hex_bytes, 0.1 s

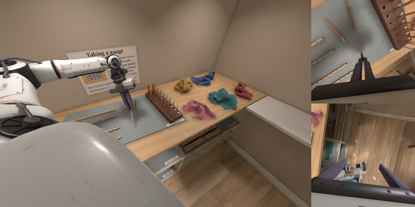R 344 214 -122, 7 99 13, 51 8 -86, 128. L -145 420 439, 21 96 -19, 98 -20 4, 9. Base. Head 42 41. Camera 545, 0 66 75, 100 0 0

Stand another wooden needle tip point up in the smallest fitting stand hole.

8008008008008008000008A38747B37F38AD898FFF800800800800800
